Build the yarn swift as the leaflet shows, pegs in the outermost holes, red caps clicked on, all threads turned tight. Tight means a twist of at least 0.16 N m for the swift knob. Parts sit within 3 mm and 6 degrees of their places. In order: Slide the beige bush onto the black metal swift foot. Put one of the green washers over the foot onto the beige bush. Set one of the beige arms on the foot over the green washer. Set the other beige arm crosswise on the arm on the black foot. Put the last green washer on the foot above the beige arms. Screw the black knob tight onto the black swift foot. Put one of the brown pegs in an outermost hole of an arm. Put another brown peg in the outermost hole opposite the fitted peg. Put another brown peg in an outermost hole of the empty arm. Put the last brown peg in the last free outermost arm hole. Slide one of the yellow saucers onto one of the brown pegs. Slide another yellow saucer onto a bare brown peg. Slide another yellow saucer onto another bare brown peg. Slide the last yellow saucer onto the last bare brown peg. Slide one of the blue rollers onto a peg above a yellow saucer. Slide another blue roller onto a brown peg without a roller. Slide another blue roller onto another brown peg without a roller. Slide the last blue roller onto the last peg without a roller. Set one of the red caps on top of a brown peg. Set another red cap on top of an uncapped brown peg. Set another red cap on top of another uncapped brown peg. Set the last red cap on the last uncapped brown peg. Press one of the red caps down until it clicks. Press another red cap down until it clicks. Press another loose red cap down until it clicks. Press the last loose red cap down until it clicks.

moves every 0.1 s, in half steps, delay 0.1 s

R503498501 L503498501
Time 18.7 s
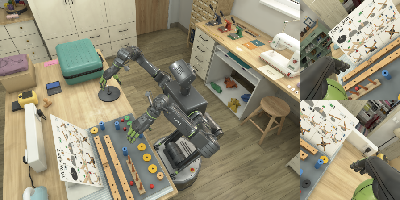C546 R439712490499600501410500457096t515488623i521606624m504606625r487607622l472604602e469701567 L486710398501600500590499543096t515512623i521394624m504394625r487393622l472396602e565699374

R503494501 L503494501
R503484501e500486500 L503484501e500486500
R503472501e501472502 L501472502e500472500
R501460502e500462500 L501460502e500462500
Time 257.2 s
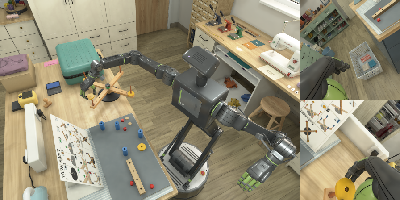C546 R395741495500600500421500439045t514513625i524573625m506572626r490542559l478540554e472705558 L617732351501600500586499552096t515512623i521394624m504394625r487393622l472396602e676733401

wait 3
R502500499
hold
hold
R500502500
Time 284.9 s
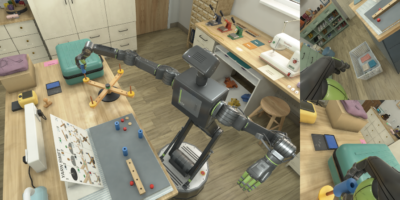C546 R368732565499600501408499539022t515528624i524565625m506564626r490543556l478542551e465700549 L617732351501600500586499552096t515512623i521394624m504394625r487393622l472396602e676733401

hold
R501498497
hold
hold
hold
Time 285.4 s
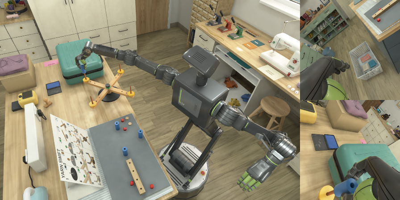C546 R368732565499600501408499539022t515527624i523565625m506564625r490543556l478542551e465700549 L617732351501600500586499552096t515512623i521394624m504394625r487393622l472396602e676733401

R501498495
R502498492
hold
R502500499
R501502502
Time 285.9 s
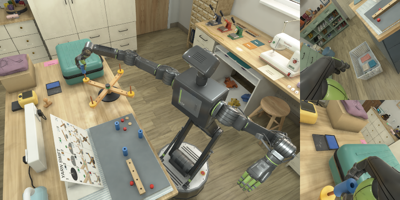C546 R368732564499600501408499539022t515527624i523565625m506564625r490543556l478542551e465700549 L617732351501600500586499552096t515512623i521394624m504394625r487393622l472396602e676733401

R501502502
R500500500
R500500500
R502504499t500511497i499494499
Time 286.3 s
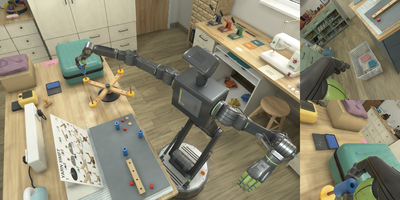C546 R368733564499600501408499539022t515527624i523565625m506564625r490543556l478542551e465701549 L617732351501600500586499552096t515512623i521394624m504394625r487393622l472396602e676733401

R502506496
hold
hold
R502498499
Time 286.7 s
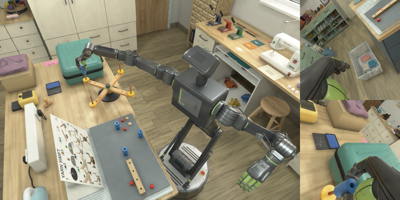C546 R368734564499600501408499539023t514527624i523565625m506564625r490543556l478542551e466701550 L617732351501600500586499552096t515512623i521394624m504394625r487393622l472396602e676733401

hold
hold
hold
R500514500
R500534500
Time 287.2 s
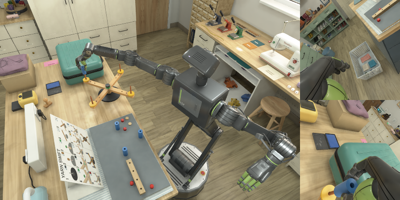C546 R368735564499600501408499539023t514527624i523565625m506564625r490543556l478542551e466702550 L617732351501600500586499552096t515512623i521394624m504394625r487393622l472396602e676733401

R502548499
R502550499
R502542499
R502528499
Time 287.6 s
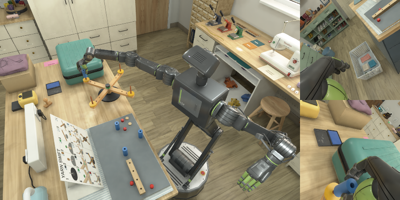C546 R368746564500600501408499539023t514527624i523565625m506564625r490543556l478542551e467705552 L617732351501600500586499552096t515512623i521394624m504394625r487393622l472396602e676733401

R501514497
hold
hold
hold
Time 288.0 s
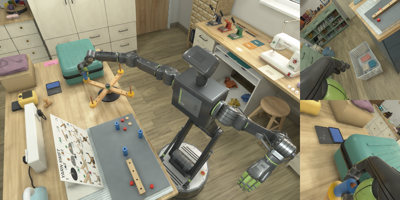C546 R368749564499600501408499539023t514527624i523565625m506564625r490543556l478542551e467706553 L617732351501600500586499552096t515512623i521394624m504394625r487393622l472396602e676733401

R502498499t500506499i500497499m500497499
Rt499500500i500499500m500499500
Rt500498500i500502500m500502500
R501496497t500496500i500505500m500504500
R501484497t501491500i500511500m500512500r500499502l500499501
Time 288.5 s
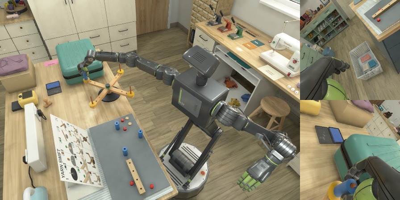C546 R368749564499600501408499539026t514525625i523566625m506566625r490543556l478542551e467706553 L617732351501600500586499552096t515512623i521394624m504394625r487393622l472396602e676733401

R504466495t501491500i500511500m500512500r500496503l501498505
R509444488500496500500t501494500i500507500m500508500r500498506l500499503
R517430474500490500500m500502500r500499504l501499505
R532438453500480500500r500500503l501499504
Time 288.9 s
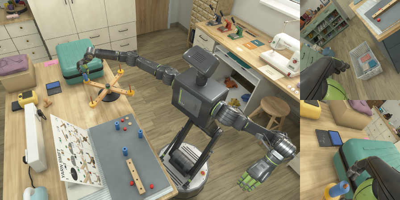C546 R370738561499600501407499536046t515516625i523577625m506578625r490540561l478540555e468704554 L617732351501600500586499552096t515512623i521394624m504394625r487393622l472396602e676733401

R546454433500470500500r500500502
R554474423500464500500r500500502l500500502
R555488417499464498500r500500502l500500502
R555498417499464498500r500500502
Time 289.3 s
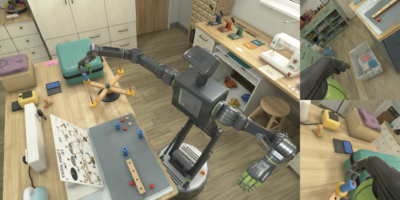C546 R379732548498600502401498515047t515516625i523577625m506577625r490540563l479539559e474705561 L617732351501600500586499552096t515512623i521394624m504394625r487393622l472396602e676733401

R554500416499462498500r500500502
R556500415499462498500e520510518
R556498415499462498500e514512512
R555498417498464497500e510510508 Le501498502
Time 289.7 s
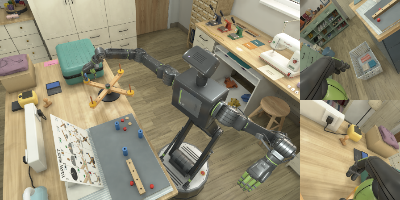C546 R392732530498600502401499488047t515516625i523577625m506577625r490540565l479539560e480706567 L617732351501600500586499552096t515512623i521394624m504394625r487393622l472396602e676734401

R554498416498464497500
R554500416499462498500
R555508417499462498500
R555510417499464498500
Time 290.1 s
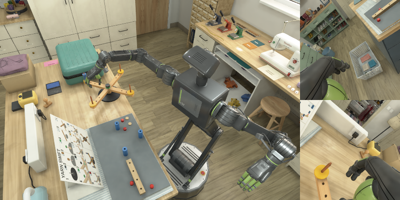C546 R404732512499600501408499461047t515516625i523577625m506577625r490540566l479539560e482707568 L617732351501600500586499552096t515512623i521394624m504394625r487393622l472396602e676733401

R554518419499464498500
R553526417499464498500
R553530417499464498500
R554532419499464498500
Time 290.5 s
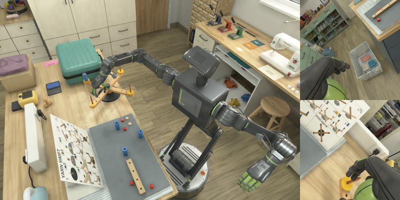C546 R418737492499600501424500434047t515516625i523577625m506577625r490540566l479539560e480707567 L617732351501600500586499552096t515512623i521394624m504394625r487393622l472396602e676733401

R555532417499464498500
R555532417499464498500
R554532419497464499500
R553530421497464499500
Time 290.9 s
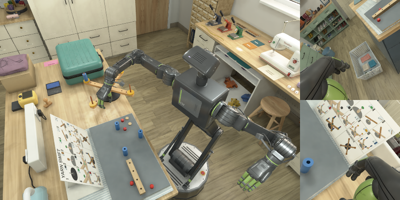C546 R428744477500600501442500418047t515516625i523577625m506577625r490540566l479539560e477706564 L617732351501600500586499552096t515512623i521394624m504394625r487393622l472396602e676733401

R553532421500464500500
R550532425500466500500e466490460 Le501500502
R546532433499470498500
R531528451499478498500
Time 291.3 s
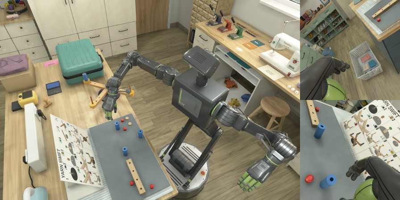C546 R441752458500600500468500405047t515516625i523577625m506577625r490540566l479539560e468705554 L617732351501600500586499552096t515512623i521394624m504394625r487393622l472396602e676733401

R520530471500486500500
R509516488
R503504498
hold
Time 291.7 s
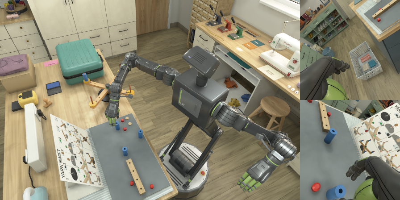C546 R444756454500600500474500403047t515516625i523577625m506577625r490540566l479539560e466705551 L617732351501600500586499552096t515512623i521394624m504394625r487393622l472396602e676733401

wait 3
R498500501
hold
R498500501
hold
hold
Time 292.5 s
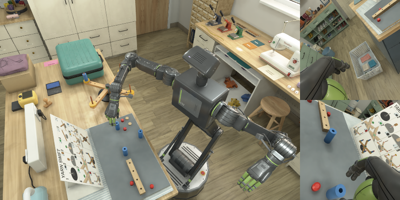C546 R444756454500600500474500403047t515516625i523577625m506577625r490540566l479539560e466705551 L617732351501600500586499552096t515512623i521394624m504394625r487393622l472396602e676733401

R502514503
R504530507
R502540508
R500542504
